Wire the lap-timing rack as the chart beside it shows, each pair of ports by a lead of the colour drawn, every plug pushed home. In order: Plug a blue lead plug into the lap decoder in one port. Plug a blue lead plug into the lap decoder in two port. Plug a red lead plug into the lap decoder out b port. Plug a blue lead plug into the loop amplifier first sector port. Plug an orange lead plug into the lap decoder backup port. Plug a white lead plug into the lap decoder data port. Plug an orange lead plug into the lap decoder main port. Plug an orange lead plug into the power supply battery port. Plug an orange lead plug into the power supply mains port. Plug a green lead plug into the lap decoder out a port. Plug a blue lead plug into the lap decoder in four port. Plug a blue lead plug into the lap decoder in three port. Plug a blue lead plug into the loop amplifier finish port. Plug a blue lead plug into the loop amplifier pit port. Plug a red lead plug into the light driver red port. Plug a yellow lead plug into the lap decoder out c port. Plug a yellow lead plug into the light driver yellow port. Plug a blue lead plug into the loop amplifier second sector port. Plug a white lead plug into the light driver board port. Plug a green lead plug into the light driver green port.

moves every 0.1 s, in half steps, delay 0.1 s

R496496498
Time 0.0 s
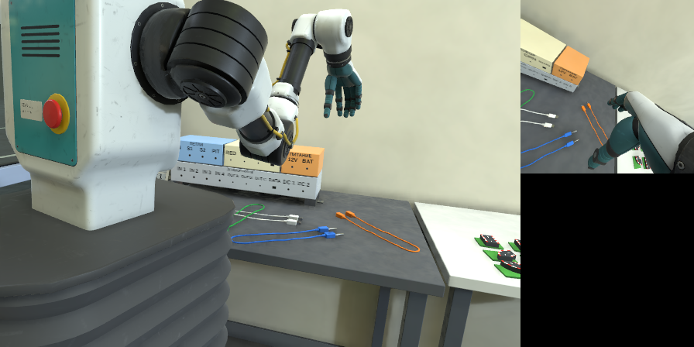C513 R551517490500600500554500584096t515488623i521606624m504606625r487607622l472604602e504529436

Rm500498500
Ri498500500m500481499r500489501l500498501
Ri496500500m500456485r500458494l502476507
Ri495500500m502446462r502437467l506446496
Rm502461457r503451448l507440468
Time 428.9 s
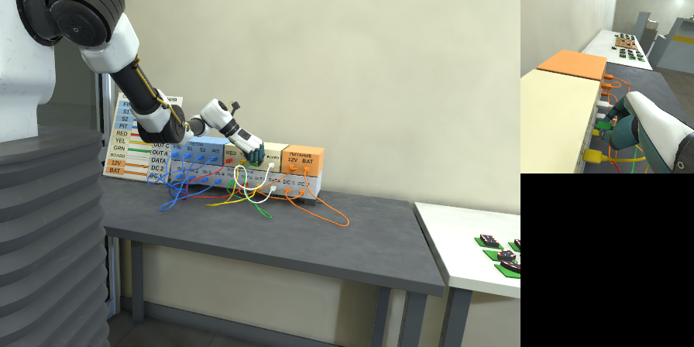C513 R502567559522589541589499454002t514535624i516559625m507545563r490543556l478542551e440529476

hold
Rt509526489
Rt509528488i505473487
R498498504t509529487i506471486
R497498505t509530486
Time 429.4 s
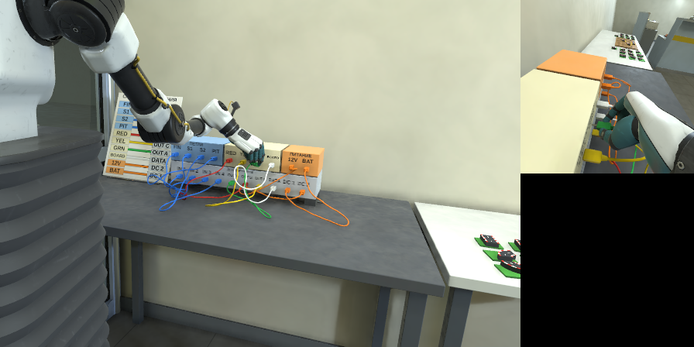C513 R502567559522589541589499454002t514535624i516559625m507545563r490543556l478542551e440529477

R498496508
R501492512
R501494512
R501498512
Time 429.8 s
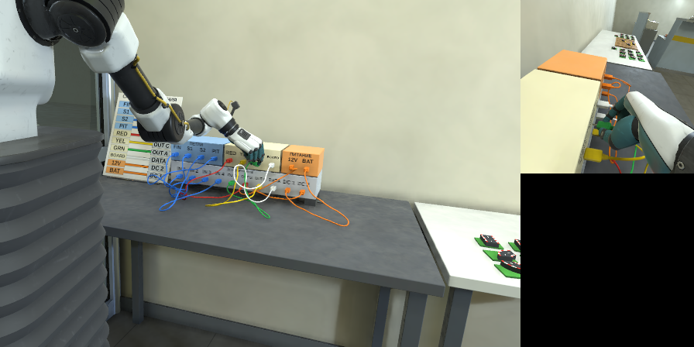C513 R502566560522589540589499454002t515535624i516559625m507545563r490543556l478542551e440528477

R501504512
R502508513
R501506507t503527487i506471485
R500498504t498527487i506470485
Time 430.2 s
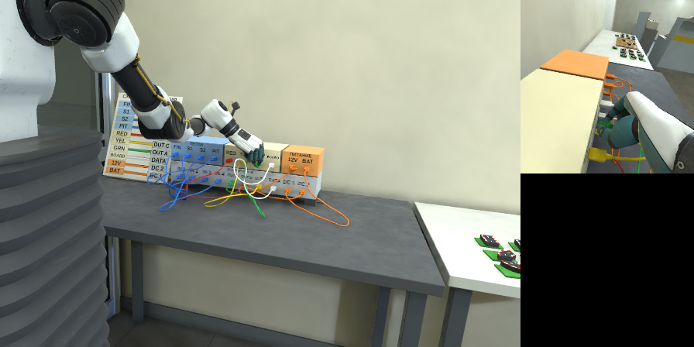C513 R502568561522589541589499454000t522538623i516558625m507545563r490543556l478542551e440527478

R498490504
R499488506
R500490509
R500492509
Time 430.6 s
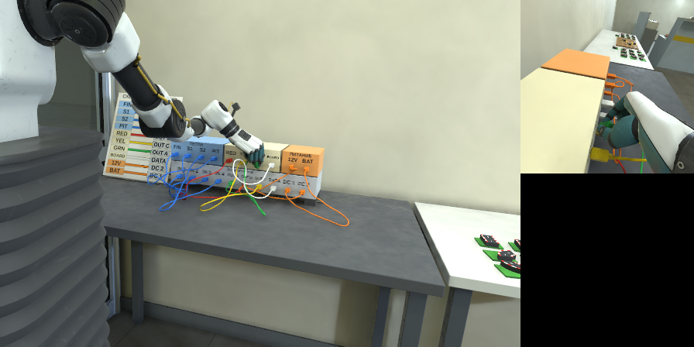C513 R502568562522589540589499454000t520538623i516559625m507545563r490543556l478542551e440526479

R500494509
R500496509
R499496511
R501496512t502529487i506468484
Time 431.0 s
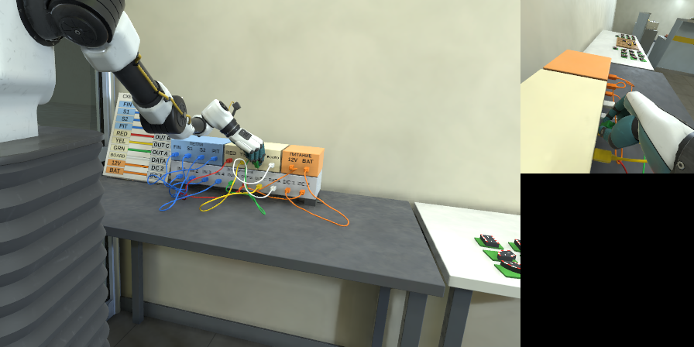C513 R503567563522589540589499454000t517537623i516559625m507545562r490543556l478542551e440523481

hold
R499494502502500501500
hold
hold
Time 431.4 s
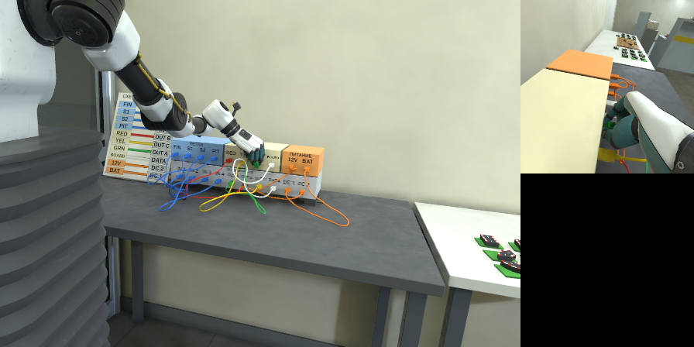C513 R503568565522589540589499454000t511538623i516557625m507545562r490543556l478542551e440522482

R498496499
R496498498
Rt508531486i506469484
R496498498
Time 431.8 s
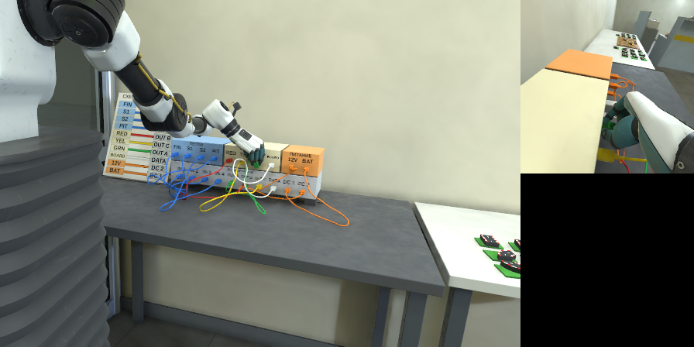C513 R503568565521589541589500454000t510536624i517558625m507545562r490543556l478542551e440522482

hold
Rt508529487i506471486
Rt507521492i504478491l500500499
Rt507516495i503484494
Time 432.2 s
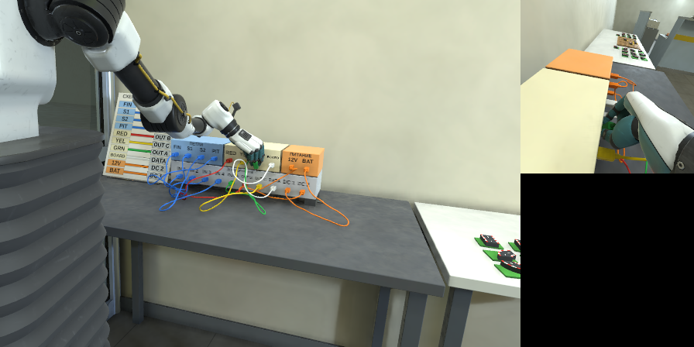C513 R503568565521589541589500454001t510536624i516558625m507545562r490543556l478542551e440523481

R497494496
Ri502483494
R499494497l500500501
hold
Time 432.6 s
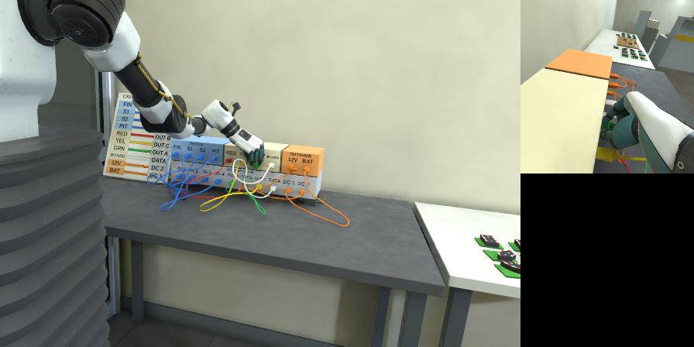C513 R502568564521589541589500454003t511534624i517559626m507545562r490543556l478542550e440523481

hold
hold
hold
hold
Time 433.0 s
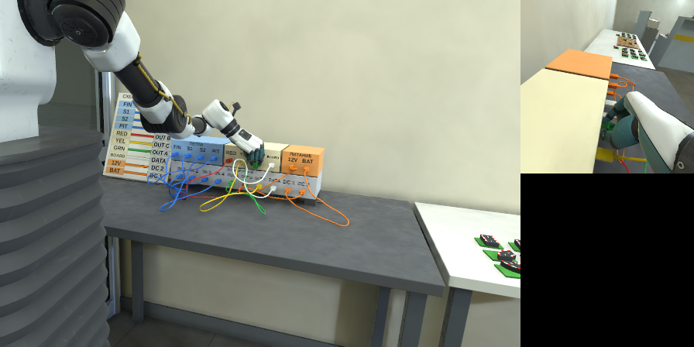C513 R503568564521589541589500454003t512534624i516559626m507545562r490543556l478542551e440523481

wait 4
Rt504519494i503481493
Rt504517495i503482494
Rt504519494i503481493
Rt504517495i503482494
hold
hold
Rt505520493i504480492
